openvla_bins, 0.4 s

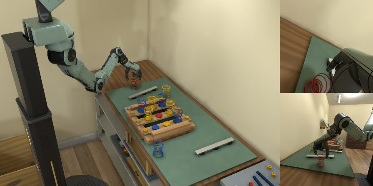R -47 -115 2109, 1 85 52, 100 -6 7, 50, tips 20 9 149, 20 103 150, 8 52 90, -13 48 80. Camera 1112, -1 -85 -52

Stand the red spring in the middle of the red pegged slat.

128 141 136 128 128 128 88 128 134 122 128 122 121 128 128 128 128 128 128
